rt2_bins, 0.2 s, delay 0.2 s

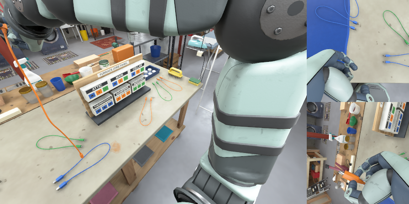R 587 -22 607, 71 70 8, 46 -37 -81, 4, tips 16 26 90, 16 47 92, 5 38 53, -8 36 47. L 461 332 345, -21 -78 -58, -58 -39 72, 22, tips 13 -15 91, 14 -63 91, 5 -37 63, -8 -34 56. Base. Head -43 43. Camera 115 -55 685, 53 -50 -68, -68 -73 0

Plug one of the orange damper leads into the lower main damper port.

0 128 128 128 128 128 128 255 128 128 128 128 128 128 128 128 128 128 128 128 128 128 128 128 128 128 186 128 128 128 128 128 128 128 128 128 128 128 128 128 128 128 128 128
